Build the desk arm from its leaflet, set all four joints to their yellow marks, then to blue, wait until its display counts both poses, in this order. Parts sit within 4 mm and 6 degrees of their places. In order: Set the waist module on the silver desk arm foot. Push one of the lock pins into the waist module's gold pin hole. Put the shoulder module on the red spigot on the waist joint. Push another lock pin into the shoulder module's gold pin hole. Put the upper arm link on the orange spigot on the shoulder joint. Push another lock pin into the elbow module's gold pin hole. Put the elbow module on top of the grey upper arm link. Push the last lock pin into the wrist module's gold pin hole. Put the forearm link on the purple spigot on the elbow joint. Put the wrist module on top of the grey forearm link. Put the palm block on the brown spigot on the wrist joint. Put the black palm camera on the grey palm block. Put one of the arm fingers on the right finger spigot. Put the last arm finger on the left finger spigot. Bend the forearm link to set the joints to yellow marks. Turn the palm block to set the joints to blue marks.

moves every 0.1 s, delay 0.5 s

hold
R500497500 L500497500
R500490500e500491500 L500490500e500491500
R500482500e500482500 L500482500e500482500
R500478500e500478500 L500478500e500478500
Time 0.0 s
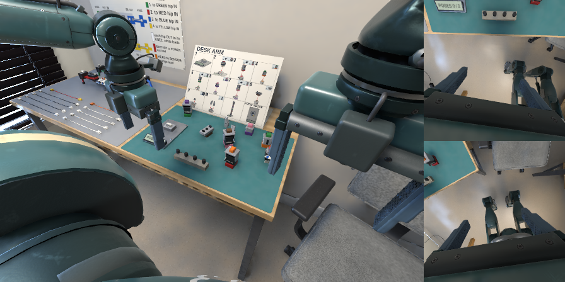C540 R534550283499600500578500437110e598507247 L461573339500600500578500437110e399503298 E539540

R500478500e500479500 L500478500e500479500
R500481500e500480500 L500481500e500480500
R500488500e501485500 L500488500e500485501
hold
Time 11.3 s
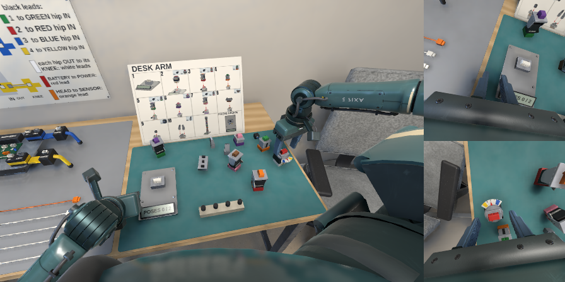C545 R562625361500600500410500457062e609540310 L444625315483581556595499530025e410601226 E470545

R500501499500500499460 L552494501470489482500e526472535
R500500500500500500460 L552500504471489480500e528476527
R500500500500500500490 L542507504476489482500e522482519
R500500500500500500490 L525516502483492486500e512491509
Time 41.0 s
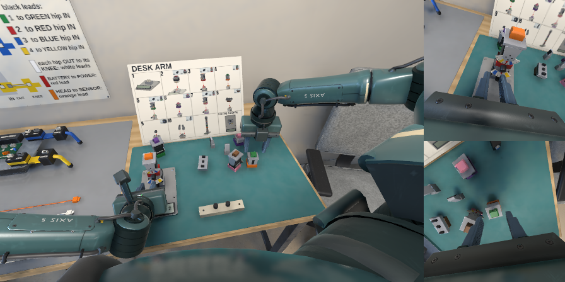C545 R536622358500600500600500497048e597540323 L456623325484557581598499520021e402553264 E470545

R501504499500500499462 L472470505
L482483513
L491494510499500501500
hold
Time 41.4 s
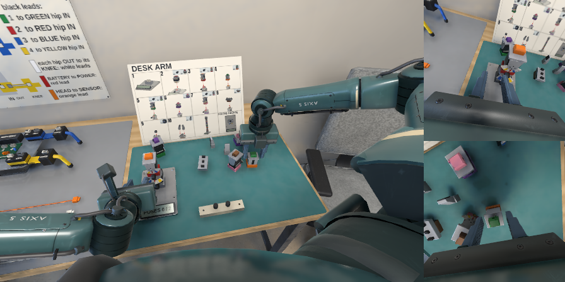C545 R536631359500600500600500503042e594543325 L448610324485557581598499519030e392541256 E470545

L500500501500500500500
hold
hold
hold
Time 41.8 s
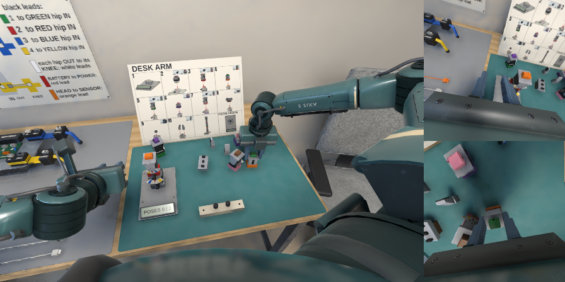C545 R536631359500600500600500503035e594543325 L438599326485557581598499518030e387533250 E470545

R501490499
R500474499
R496456499500499500500
R493446497500498500500
R486443496499497500500
R477447493499497500500
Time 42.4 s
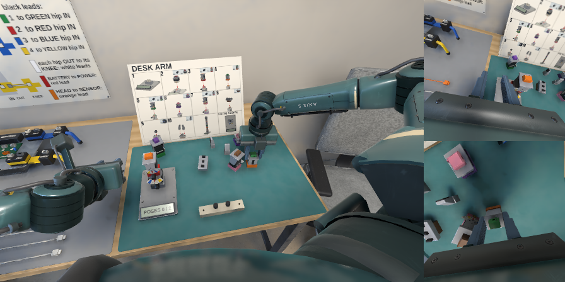C545 R536631359500600500600500503035e594542325 L437599327485557581598500518030e387532250 E470545

R464456490e480484514
R453466487500498500500
R446478485500497500500
R443488484500497500500
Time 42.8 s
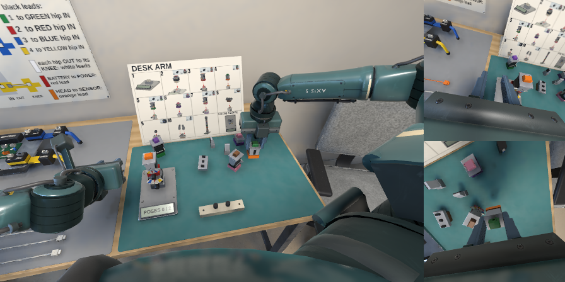C545 R535614358500600501600500505035e598539322 L437599327485557580598500518030e387532250 E470545

R442494484500498500500
R441496483500497500500
R441495483500497501500
R442494483500498501500e446492509
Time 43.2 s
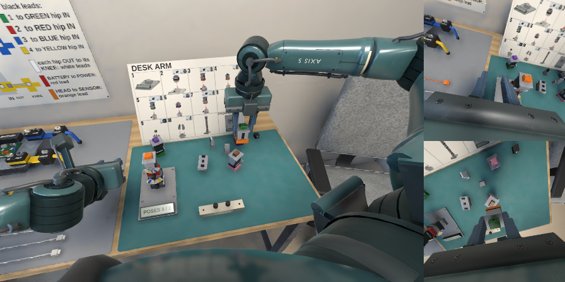C545 R520594354500600500600500508035e590532327 L437598327485557580598500518030e387532250 E470545

R442492484500498501500
R442491484501497501500
R449492485
R459495488500498500500
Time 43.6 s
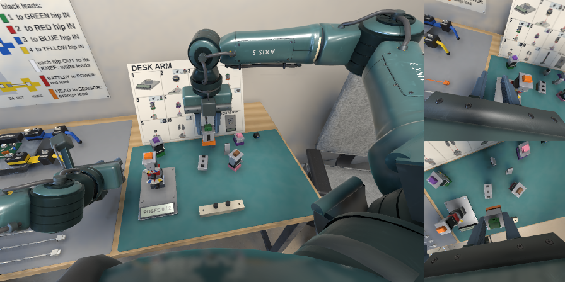C545 R495591346501600500599499513035e569529336 L437598327485557580598500518030e387532250 E470545

R475505494
R489514498
R498511500
hold
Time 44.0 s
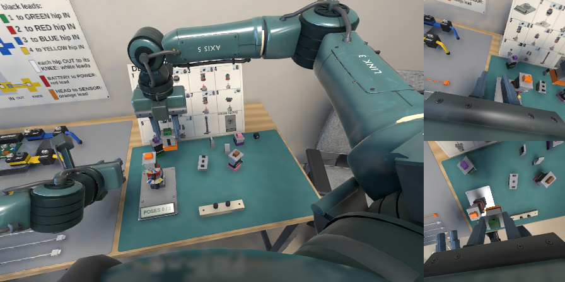C545 R467588338500600500599500517035e539526338 L437599327485557580598500518030e387532250 E470545

R500500500
hold
hold
R500503501500500501500
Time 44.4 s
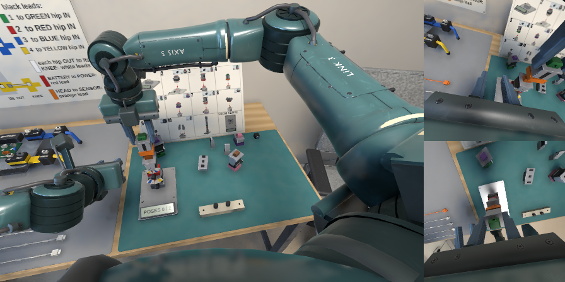C545 R458590335501600500598499518035e532528337 L437599327485557580598500518030e387532250 E470545

R500506503
R500507503
R500506501
R500506500
R500506500
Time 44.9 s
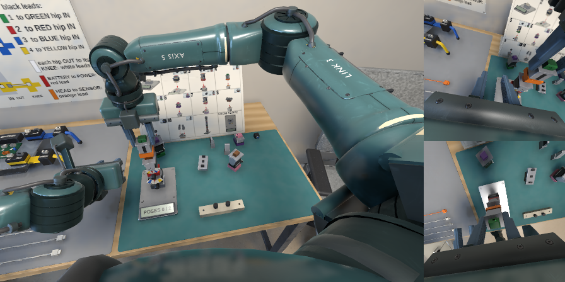C545 R457591335500600500598500518035e532529337 L437599327485557580598500518030e387532250 E470545

R500504501
hold
hold
R500504501
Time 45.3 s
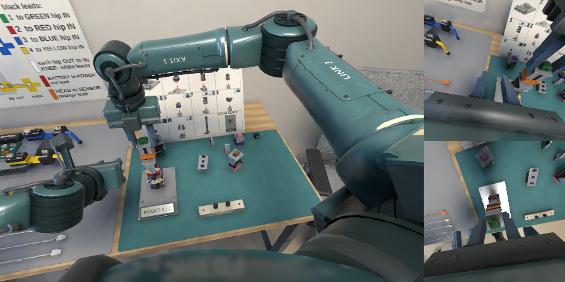C545 R457593336500600500598501518035e532530338 L437599327485557580598500518030e387532250 E470545

R500508501
R500510501
R500513501
R500514501
